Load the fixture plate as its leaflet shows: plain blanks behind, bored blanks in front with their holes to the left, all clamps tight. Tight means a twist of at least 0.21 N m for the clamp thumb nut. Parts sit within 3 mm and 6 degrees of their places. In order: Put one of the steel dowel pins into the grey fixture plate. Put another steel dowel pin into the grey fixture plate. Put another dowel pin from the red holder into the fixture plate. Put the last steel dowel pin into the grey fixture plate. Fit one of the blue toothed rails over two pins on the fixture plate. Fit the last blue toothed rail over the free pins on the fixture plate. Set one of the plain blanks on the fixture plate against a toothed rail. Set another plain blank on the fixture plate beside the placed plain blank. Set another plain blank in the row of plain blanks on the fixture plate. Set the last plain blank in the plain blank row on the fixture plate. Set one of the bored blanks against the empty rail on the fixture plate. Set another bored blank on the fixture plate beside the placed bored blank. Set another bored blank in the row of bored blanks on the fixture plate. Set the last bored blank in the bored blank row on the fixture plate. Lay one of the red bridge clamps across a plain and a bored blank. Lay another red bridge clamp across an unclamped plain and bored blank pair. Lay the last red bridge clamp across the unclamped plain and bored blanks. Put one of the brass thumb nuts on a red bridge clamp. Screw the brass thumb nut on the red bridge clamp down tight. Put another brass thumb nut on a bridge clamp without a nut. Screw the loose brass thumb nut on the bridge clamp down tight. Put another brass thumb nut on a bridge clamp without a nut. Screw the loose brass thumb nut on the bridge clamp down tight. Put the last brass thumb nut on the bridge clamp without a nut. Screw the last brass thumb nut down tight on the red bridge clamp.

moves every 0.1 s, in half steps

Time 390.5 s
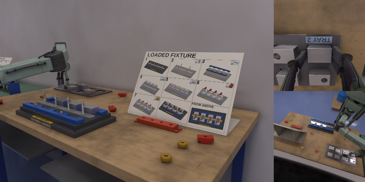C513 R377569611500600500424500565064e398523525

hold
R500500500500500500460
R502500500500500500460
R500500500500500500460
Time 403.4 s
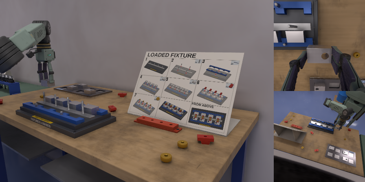C513 R390544515500600501422499562059e392510428

R500482367e392498382
R501484371498498500500e395516395
R501496389e400512419
R501510410e414516437
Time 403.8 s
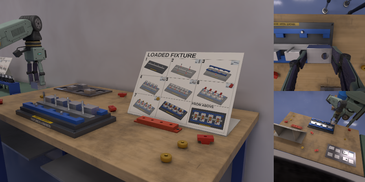C513 R390542487501600501421500562059e370512406

R499536444e448528459
R499554479e482534479
R501552494
R500532498
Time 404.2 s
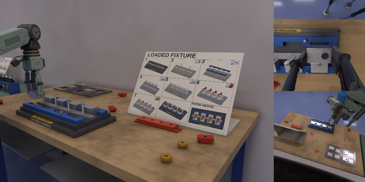C513 R390551482500600500421500562059e363518400

R500514500
hold
hold
hold
R500510502
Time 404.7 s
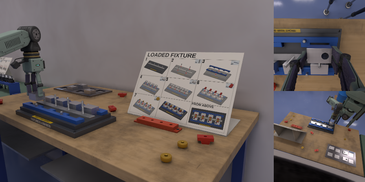C513 R390553482500600500421500562059e363520400

R499522504
R500528502
R500528500
R500524500
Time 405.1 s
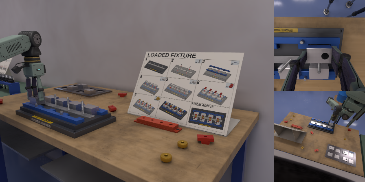C513 R390559482500600500421500562059e364523399

R500518500
R500510500
hold
hold
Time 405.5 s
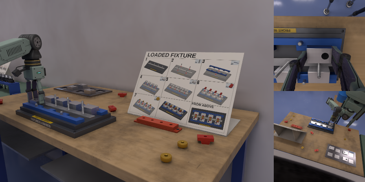C513 R390561482500600500421500562059e364524399

R500502500500500500515
R500502500500500500512
R500500500
hold
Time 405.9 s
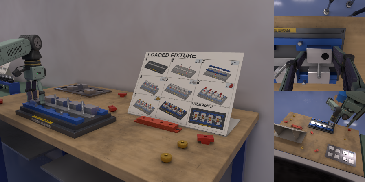C513 R390561482500600500421500562071e364525399

hold
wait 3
R500498500
R500494500
R499476504e501478506
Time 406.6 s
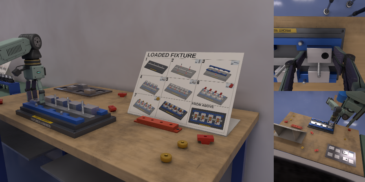C513 R389560482500600500421500562072e364524399

R500448510e507460514
R502436533500500500505e526446529
R503446564e550438549
R505470592e566436569
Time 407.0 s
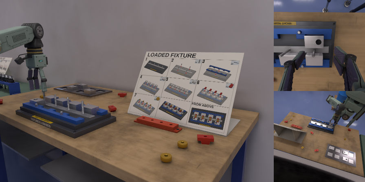C513 R390549492500600500421500562076e369514405

R505490610e575440583
R504502622502502500497e578446598
R506506625502502500500e584468606
R506510623e585492612
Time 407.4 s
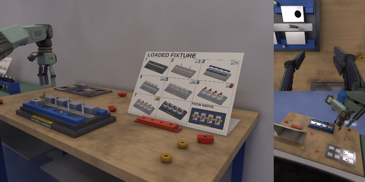C513 R391549517500600499422500562074e386503425

R506510623e576498616
R506510625e574516624
R504510624502502499500e559514625
R504512624e539500622
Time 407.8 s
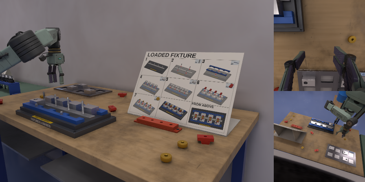C513 R392550540499600499422500563074e401504452

R506510623
R506510625
R506512625
R506512625502502499500
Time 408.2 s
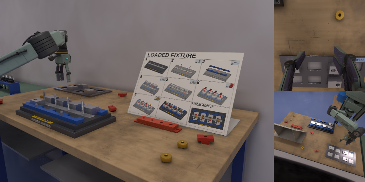C513 R393553570499600499423500563074e405503478

R507510621
R508514617
R506520606
R504532579
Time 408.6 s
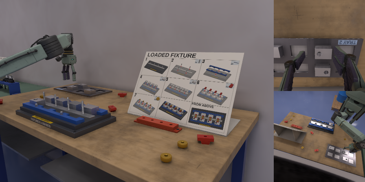C513 R395556593499600500423500564074e403505502

R504548544
R504546517
R503526505
hold
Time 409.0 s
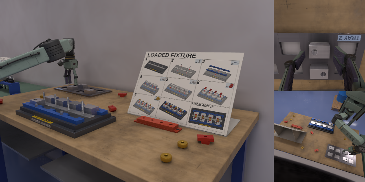C513 R395563597500600500423500564074e403510507

hold
hold
R502514500500502500500
R502526500
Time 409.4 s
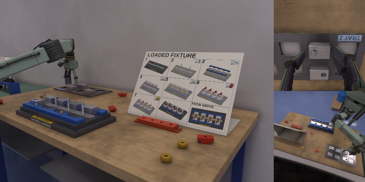C513 R395564597500600500423500564074e403510507

R502528500
R500522500500500500490
R500514500
R500508500
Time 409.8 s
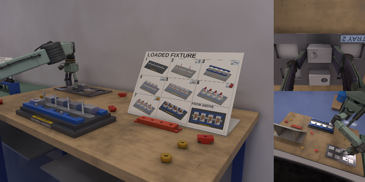C513 R395568597500600500424500565067e404512507

R500504500
hold
R500500500500500500460
R500500500500500500460
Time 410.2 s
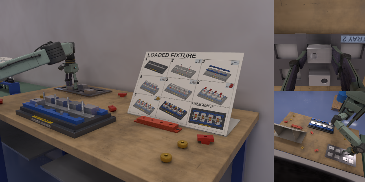C513 R395569597500600500424500565060e404512507

R500500500500500500460
R500500500500500500490
R500498500500500500490
R500486500500500500490
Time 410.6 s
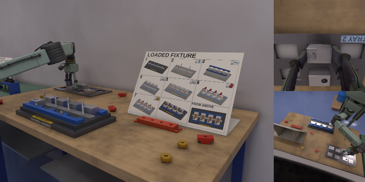C513 R395569597500600500424500565059e404512507

R500468500e493480503
R500448500e489470504
R500440500
R500460500
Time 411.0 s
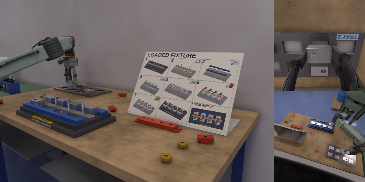C513 R395559597500600500424500565059e402508507

hold
hold
hold
R503492462500526500500
R507486419500554500500e520490423
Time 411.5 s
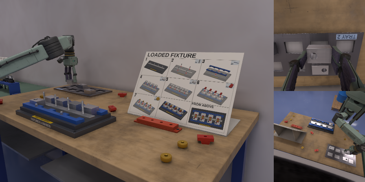C513 R395558594500600500428500570059e402506505

R511482390500574500500e523494392
R512482378500584502500e521502384
R514480368500592502500e512500371
R514478370498590501500e495486372
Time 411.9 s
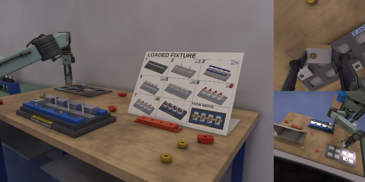C513 R398554569501600501480499598059e406505479

R512480369497590503500e484486375
R512480369497590503500e480500374
R512480367498590501500e468498373
R513480365498592501500
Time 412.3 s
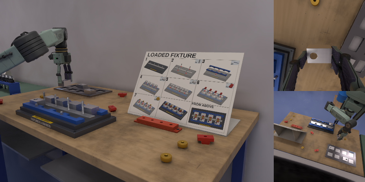C513 R400550546500600501536499593059e401504453

R512478367498592501500
R512478369498590501500
R512480367498592501500e424502388
R512480369500590500500e424516396
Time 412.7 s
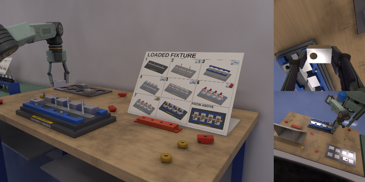C513 R403546518500600501586500551059e386501427

R512482367500590500500
R512482369498590501500
R512484367498592501500e400506425
R511488373498588501500
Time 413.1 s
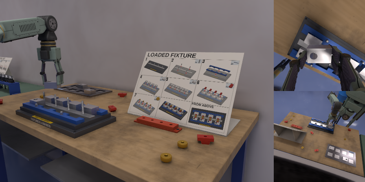C513 R406542487500600501598500479059e366503408

R509500389498576501500
R508512412498562500500
R506536450500536500500
R503556478500514500500
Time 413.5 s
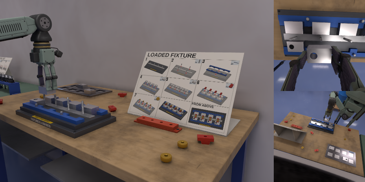C513 R407545468500600501579500439059e352505400

R501552494
R500534500
R498514500
hold
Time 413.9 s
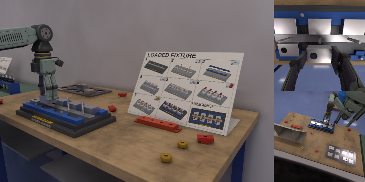C513 R407553468500600500579500438059e351508399

R500498500
hold
R500502500500502500500
R502510500
R501520502
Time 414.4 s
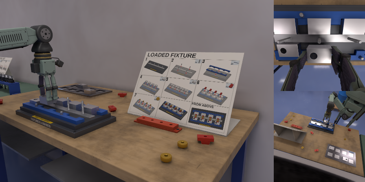C513 R408554468500600500578500438059e351509398

R500528502
R500530500
R500524498
R500518500
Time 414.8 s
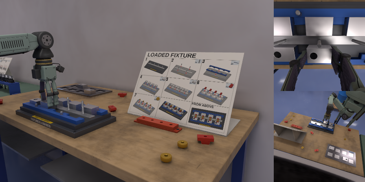C513 R408560468500600500578500438059e352511398

R500512500
hold
hold
R500502500500500500515
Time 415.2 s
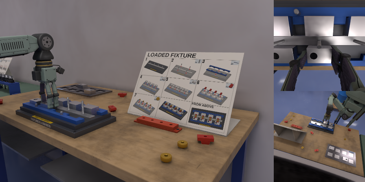C513 R408561468500600500578500438059e352512398

R500502500500500500512
hold
hold
hold
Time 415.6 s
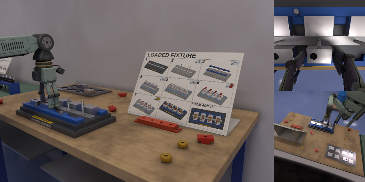C513 R408562468500600500578500438072e352512397

hold
R500498500
hold
R500496500
R500494500
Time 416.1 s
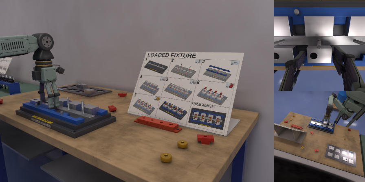C513 R408561468500600500578500438072e352512398

R499476504
R499446512
R500434535500500500505
R501446566
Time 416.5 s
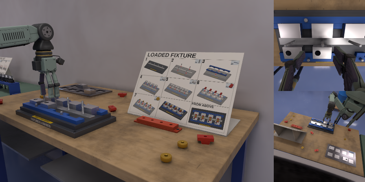C513 R408550473500600500578500438075e354507400

R500470595e579480547
R500490613e593486559
R500502623500502500497e605498570
R500506625e602498581
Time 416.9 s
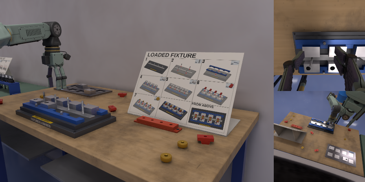C513 R408548497500600499578500437075e372503412

R499508627e590490589
R500508625e588502597
R500508625e583506604
R500508623e570502607
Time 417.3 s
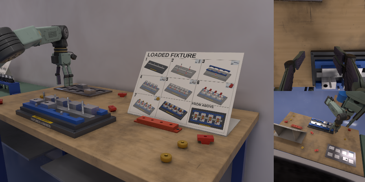C513 R407550520500600499578500437074e391502433

R501508626e568516614
R501508626e557518618
R501510628e542506621
R499508627e526496619
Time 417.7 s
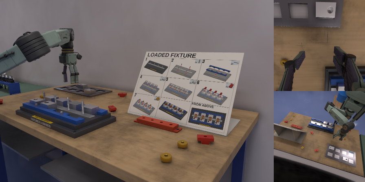C513 R407551550499600499578500437074e403504459

R500508625502502499500e517498619
R501508628
R502508624
R502508624
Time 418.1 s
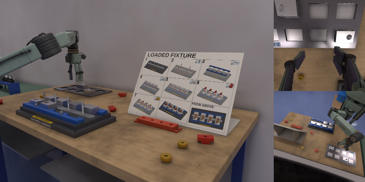C513 R407553577499600499577500436074e406504485

R501508626
R503508628
R502510622
R503516610
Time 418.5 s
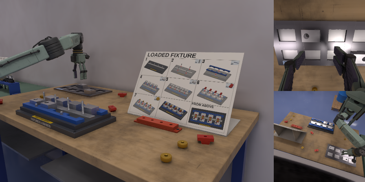C513 R407555603499600499577500436074e400507512

R503530583
R503546548
R506546520
R505526503502502499500
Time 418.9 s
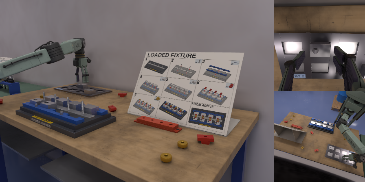C513 R407563612500600499577500436074e396512524

hold
hold
hold
R502500500
R502502500
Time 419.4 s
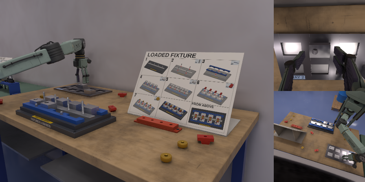C513 R408563612500600500576500436074e397513523

R504512501
R504522501500498500500
R504524501
R502522500500500500490
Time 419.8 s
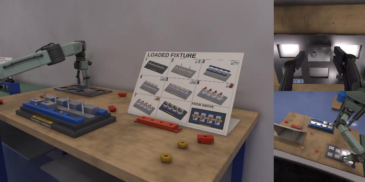C513 R408567612500600500577500436073e397515523

R500514500
R498508500
R500504500
R500502500
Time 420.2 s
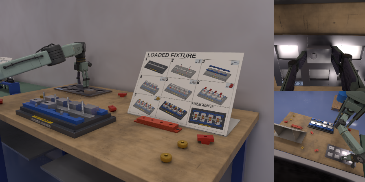C513 R408569612500600500577500436064e398515523

hold
R500500500500500500460
R500500500500500500460
R500500500500500500460
R500500500500500500460
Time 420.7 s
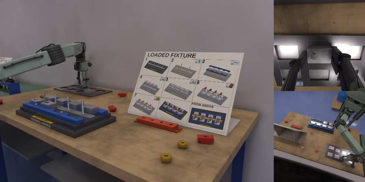C513 R408569612500600500577500436060e398516523

R500500500500500500490
R500500500500500500490
R500498500500500500490
R500486500
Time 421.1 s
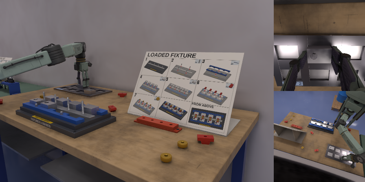C513 R408569612500600500577500436059e398516523

R500468500
R498448501
R498440501
R500458500
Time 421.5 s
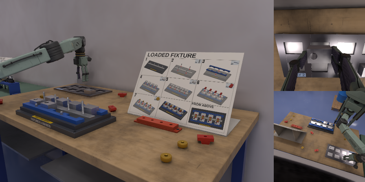C513 R408559613500600500577500436059e396511524

hold
hold
hold
R506492458
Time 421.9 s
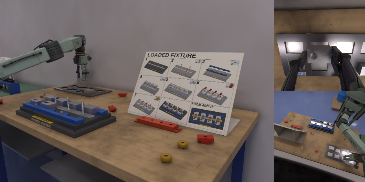C513 R408558612500600500577500436059e395511524

R509488416
R515484384500500500500
R515484374
R516484370
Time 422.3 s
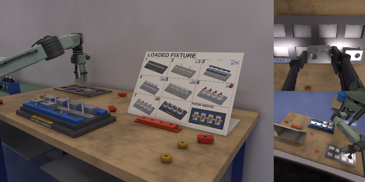C513 R411555591501600501577500436059e404506501

R515484366
R515484364498498501500
R515484366
R515484366
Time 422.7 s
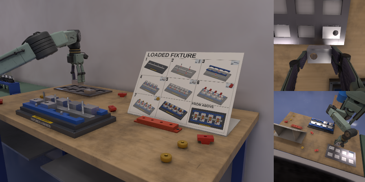C513 R414552560501600501577500437059e405503474

R514484370e485506379
R514484368
R515484366
R515484366
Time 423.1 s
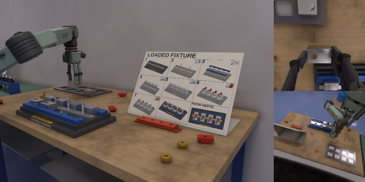C513 R417549536501600501577500437059e400505448

R515484366
R515484366
R514484368
R515484366
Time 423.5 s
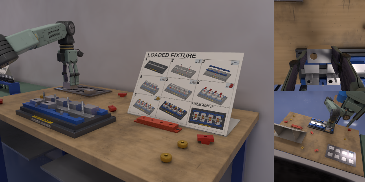C513 R420545505501600501577500437059e389508426

R514484370498498501500e424498421
R514486368e417494425
R514484370e421500434
R516484370e418490446
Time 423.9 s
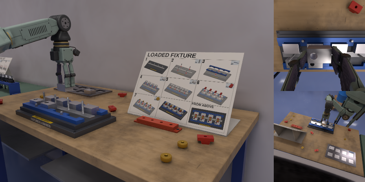C513 R423542477500600500578500438059e373509410

R516486370e421492453
R511496390e443506464
R510510414e453504473
R506538448e461496483
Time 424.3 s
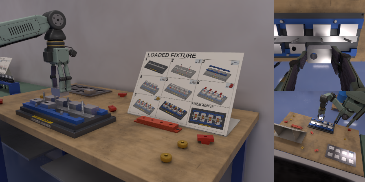C513 R426543455500600500578500437059e359509402

R503556478e477506486
R501552494e490516489
R500532498e497514493
R500514502e499510496
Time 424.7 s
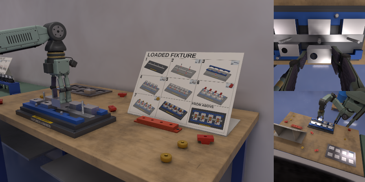C513 R426553454500600499578500438059e356511399

R500502502e500502500
Re498500500
hold
R500500500
R500510498500498500500
